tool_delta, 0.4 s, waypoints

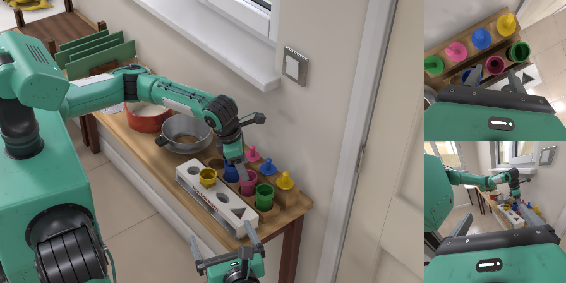R 20 950 824, -27 7 96, 96 -9 27, 110. L 91 1120 1216, 33 94 0, 0 0 -100, 61. Camera 1238, 0 64 77, 100 0 0

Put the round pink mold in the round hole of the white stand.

R500500500500500500500 L500500539500500501500
